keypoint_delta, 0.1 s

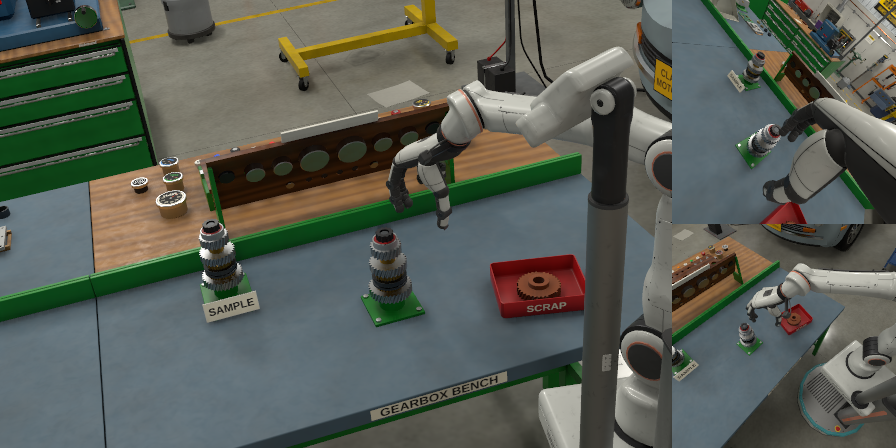R 63 936 1519, 0 100 0, -64 0 77, 90, tips 21 11 177, 34 122 178, 9 122 178, -14 57 94, -30 55 85. Base. Camera 1249, -6 53 85, 99 12 0

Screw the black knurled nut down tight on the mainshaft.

done
